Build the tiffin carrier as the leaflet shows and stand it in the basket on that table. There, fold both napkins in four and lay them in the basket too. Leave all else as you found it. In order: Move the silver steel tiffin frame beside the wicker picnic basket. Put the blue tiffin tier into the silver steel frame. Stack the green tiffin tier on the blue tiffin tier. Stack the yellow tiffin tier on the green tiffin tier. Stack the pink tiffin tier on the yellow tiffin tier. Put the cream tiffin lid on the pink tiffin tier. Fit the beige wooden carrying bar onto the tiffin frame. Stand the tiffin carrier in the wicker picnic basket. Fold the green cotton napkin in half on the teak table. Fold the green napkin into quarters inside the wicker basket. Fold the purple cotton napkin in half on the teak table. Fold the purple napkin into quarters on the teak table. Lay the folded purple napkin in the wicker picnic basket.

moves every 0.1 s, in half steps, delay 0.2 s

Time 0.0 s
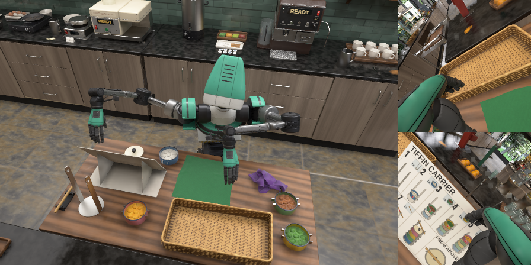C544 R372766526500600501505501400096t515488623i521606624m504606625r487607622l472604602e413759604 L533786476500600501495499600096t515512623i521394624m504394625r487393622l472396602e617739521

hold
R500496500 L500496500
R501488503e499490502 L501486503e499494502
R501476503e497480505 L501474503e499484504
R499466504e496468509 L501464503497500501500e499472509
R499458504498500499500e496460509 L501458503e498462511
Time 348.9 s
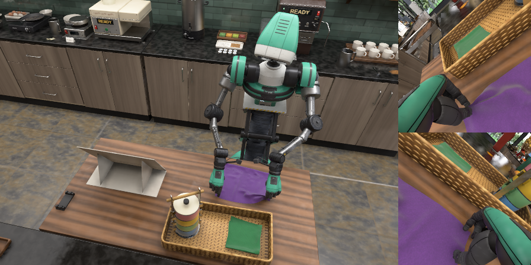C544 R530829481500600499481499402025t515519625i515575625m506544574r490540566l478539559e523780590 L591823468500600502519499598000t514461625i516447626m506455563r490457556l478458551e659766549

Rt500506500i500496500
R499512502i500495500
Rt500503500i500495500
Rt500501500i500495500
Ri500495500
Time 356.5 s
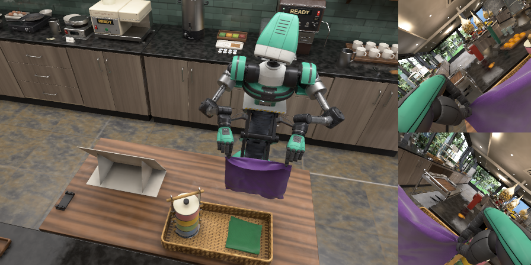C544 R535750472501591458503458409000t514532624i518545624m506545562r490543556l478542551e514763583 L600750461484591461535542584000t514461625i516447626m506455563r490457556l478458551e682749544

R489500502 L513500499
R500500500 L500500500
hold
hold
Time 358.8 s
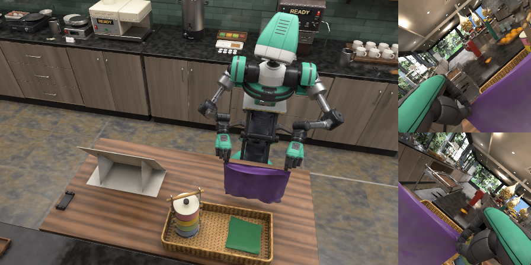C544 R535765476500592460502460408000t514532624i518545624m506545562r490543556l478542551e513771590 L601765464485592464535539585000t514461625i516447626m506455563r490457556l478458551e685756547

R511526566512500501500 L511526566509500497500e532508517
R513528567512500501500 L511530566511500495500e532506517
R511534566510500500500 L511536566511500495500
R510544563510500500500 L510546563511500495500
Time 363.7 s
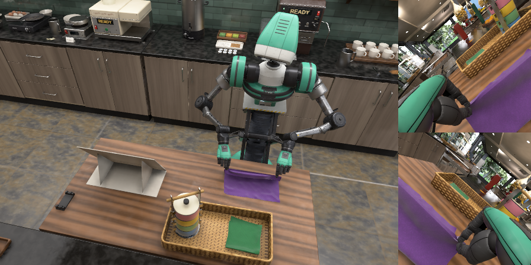C544 R540812501502594465505465407000t514532624i518545624m506545562r490543556l478542551e510787620 L607813491487593466533536587000t514461625i516447626m506455563r490457556l478458551e698775565

R489542444484500499500 L494538448487500505500
R490544454486500500500 L497540454487500505500
R491544463487502501500 L499542463488500504500
R494542477 L499540477
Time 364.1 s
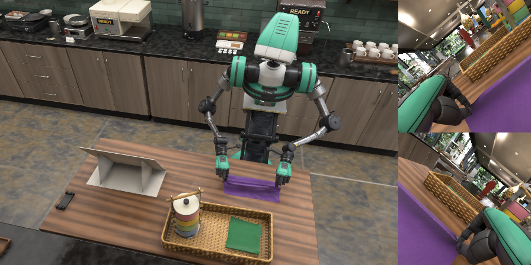C544 R538821488503589455505454411000t514532624i518545624m506545562r490543556l478542551e516790614 L605821479484589457531546583000t514461625i516447626m506455563r490457556l478458551e692779565

R496536488496500499500 L501536488
R498522496 L502520494
R497512501 L501508498
R497512501
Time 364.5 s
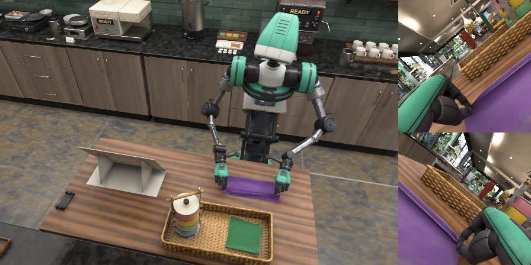C544 R537828483503586450505450414000t514532624i518545624m506545562r490543556l478542551e519791612 L604828474482587454531549581000t514461625i516447626m506455563r490457556l478458551e688782566

hold
R498502499500500500500
hold
R498502499
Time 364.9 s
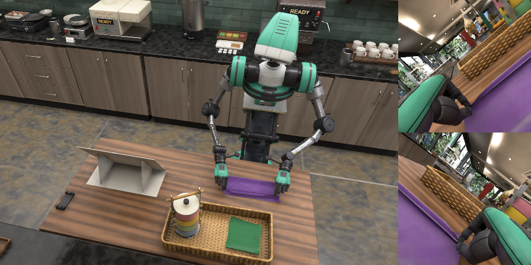C544 R537827484503586449505449414000t514532624i518545624m506545562r490543556l478542551e519791612 L604829474482587453531550581000t514461625i516447626m506455563r490457556l478458551e688783566

hold
hold
R500500500
hold
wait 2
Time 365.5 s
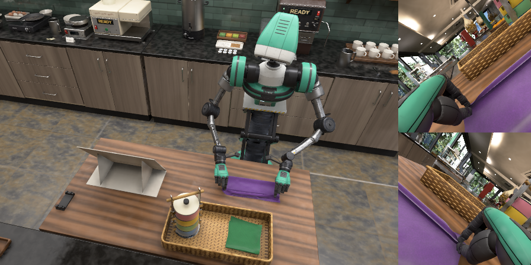C544 R538827483503586449505449414000t514532624i518545624m506545562r490543556l478542551e520791612 L604829474482587453531550581000t514461625i516447626m506455563r490457556l478458551e688783566

Ri503483491 Li504522490
Rt502513496i501492496m500499503r500499502l500500501 Lt502485494i503514494m500500502r500501502l500501501
Rt501501499i498510501m500498507r500499503l500499503 Lt501502498i500497498m500501507r500501504l501501503
Rt501493501i498522502m500499507r500498508l501497506 Lt500513500i498485500m500500508r500503507l501503506
Rt501490501i498524501m500499508r500499505l501498507 Lt499516500i497484499m500500506r500502508l501502507
Rm500500502 Li498486500m500499503r500501505
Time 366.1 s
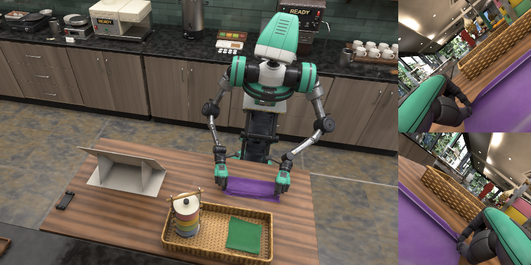C544 R537828483503586449505449414001t515533623i516554625m506543568r490541560l478540554e520791612 L605829474483587453531550581000t515463624i517443625m506456569r490459560l479460554e688783566

Rt500491501i499506500m500500502r500500502l500500502 Lt500506500i499495500m500500502r500500502l500500503
Rt500491501m500500502r500500502l500500501 Lm500500502r500500501
Rt500491501r500500502 Lr500500501
Rt500491501i500499500r500500502 Lt500503500
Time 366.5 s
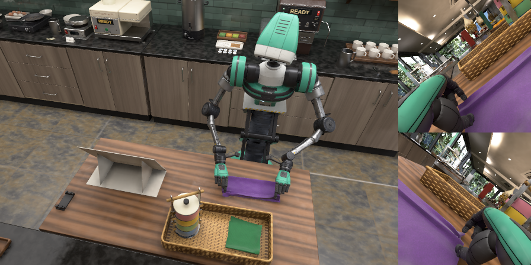C544 R537827483503586449505449414014t515528624i515570625m507543572r490541564l478539559e519791612 L605829474483587453531550581016t515474624i515430625m506456573r490460565l479461559e688783566

Rt500491501 Li500501500m500501501
Rt500491501 Lt501503501
Lt501503501
R502502501t500491502 L500498500
R499490502504500501500t500491502 L500482500t501504501
R499476502506500502500 L500462500503500499500
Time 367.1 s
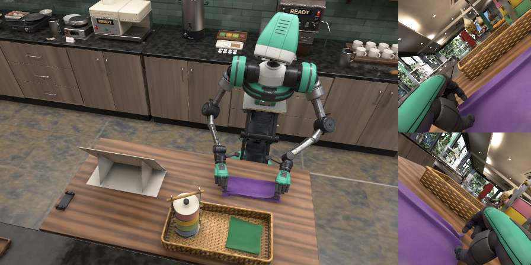C544 R537827483503586449505449414017t515525624i515570625m507543574r490541566l478539559e519791612 L605829474482587454531550581016t515475624i515431626m506457574r490460566l479461559e689782566

R501462503513500502500 L500450500512500496500t500501500
R502456504522500500500t500503500 L499452504520500492500t499498500
R504458505526500501500t500506499 L500460507524500490500
R504464505526500501500t500507499 L500466507526500491500
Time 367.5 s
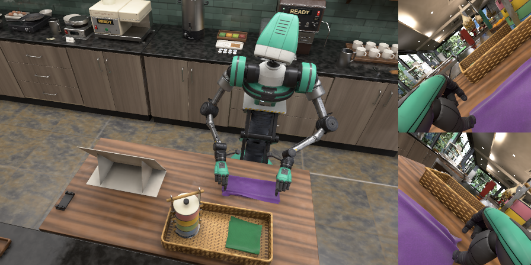C544 R537820484502591458505458410024t515518625i515570625m507543574r490541566l478539559e516788610 L605820475485590460532543585019t515478625i515431626m507457574r490460566l479461559e691777562

R504468505528500502500 L501468506526500491500
R504468505528500502500 L500468507526500491500
R504468505526500501500 L500470507526500491500
R503472507526500501500 L500472507524500492500
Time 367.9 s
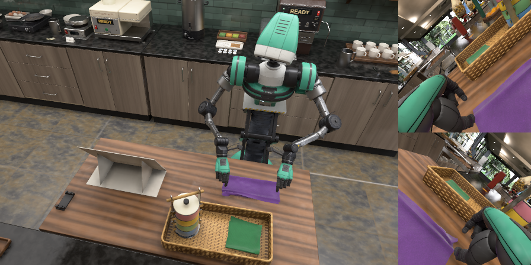C544 R538814486500597476505476403017t515524625i515570625m507543574r490541566l478539559e514783603 L605814477492597477534525591017t515476625i515431626m507457574r490460566l479461559e690771557

R504476505522498500500 L499476504519500494500
R502482504516498501500 L501482503513500495500
R501490503 L502490501
R502496501503500499500 L501496503503500499500
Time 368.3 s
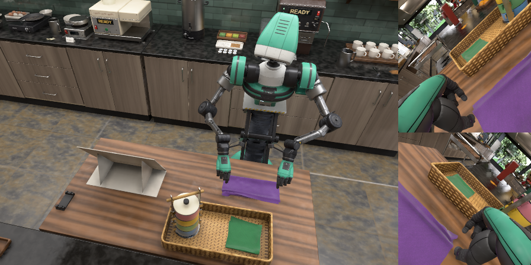C544 R538809488500600491506491401017t515524625i515570625m507543574r490541566l478539559e514779597 L605809479496599491535510593017t515476625i515431626m507457574r490460566l479461559e688767553

hold
R500498500 L500498500
hold
hold
R503504502502492497500t500494500i500506500 L487504513502490504500t500504500i500496500e494502498
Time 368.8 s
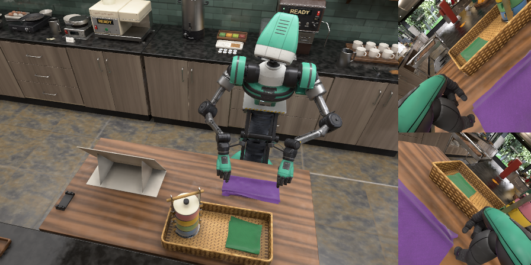C544 R538809488500600492506492400017t515524625i515570625m507543574r490541566l478539559e514779596 L605809479497600492535509593017t515476625i515431626m507457574r490460566l479461559e688766553

R509508504506482492500t500493500 L471508529503478509500t500507500i500493500
R514512505509472487500 L455514544503466514500
R517516507511466483500i500502500 L446518555503460517500
R520518509512462482500 L440522560504456519500
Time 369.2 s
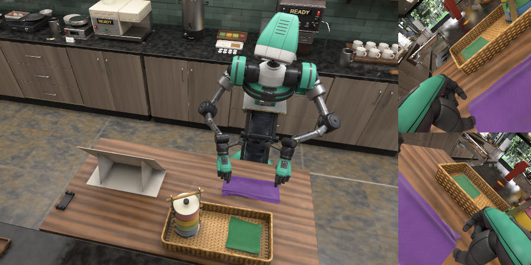C544 R540811489505600496517496402026t515518625i515575625m507543574r490541566l478539559e514778595 L600810484492599493521509597026t515481625i515425626m506457574r490460566l479461559e685769553

R520520509512460482500 L438522562505454521500
R520520509512460482500 L438522562505454521500e441538516
R523520509512460482500 L438520562505454521500e437534518
R522518507511462483500 L440520560504456519500e435532524
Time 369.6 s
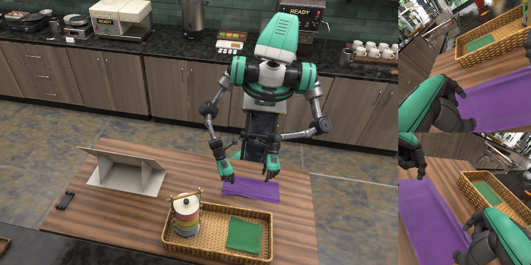C544 R545815491517598509544501410027t515517624i515576625m507543574r490541566l478539559e516776590 L587815497480598492488506599027t515483625i515424626m506457574r490460566l479461559e674778557

R520516506510464485500 L446518555504458519500e436530527
R515514506509472487500 L457516546503466514500e448522523
R511510505506480492500 L469512532503476509500
R506504502502490497500 L484504516501488506500
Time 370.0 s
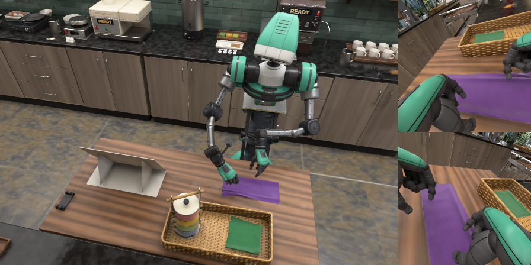C544 R549818493524595522565501424027t515517624i515576625m507543574r490541566l478539559e523771582 L576818508470595487459500591027t515483625i515424626m506457574r490460566l479461559e662784562

hold
R502500501
L500500500
hold
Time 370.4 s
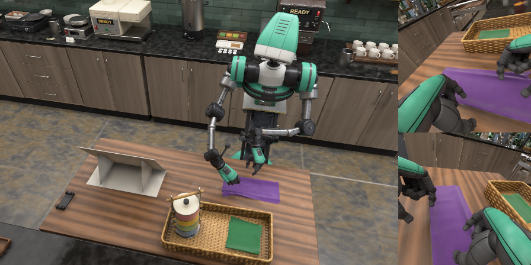C544 R549819493524594524568501427027t515517624i515576625m507543574r490541566l478539559e524770580 L574819510469594486454498589027t515483625i515424626m506457574r490460566l479461559e659785563

B500496505
B500489513
B500481522
B499474531
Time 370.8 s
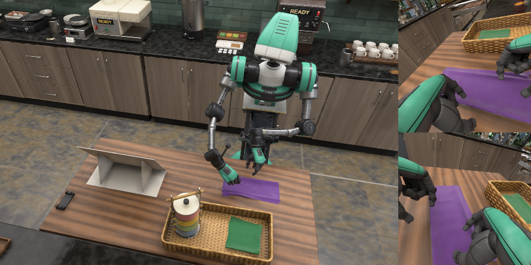C544 R550819492523594525569502428027t515517624i515576625m507543574r490541566l478539559e523770579 L574819510469594485453498588027t515483625i515424626m506457574r490460566l479461559e658785564

B499466540
B500459548
B501453555
B501449561
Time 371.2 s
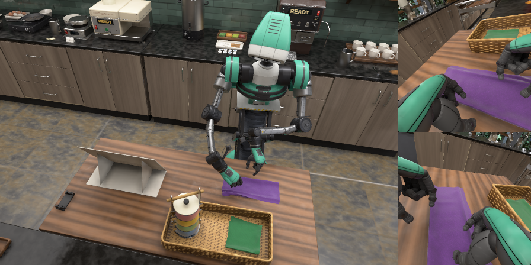C544 R553819489521594527577501436027t515517624i515576625m507543574r490541566l478539559e516770572 L574819509471594482443498582027t515483625i515424626m506457574r490460566l479461559e652785572

B501445566
B501441570
B501439572
B502438573
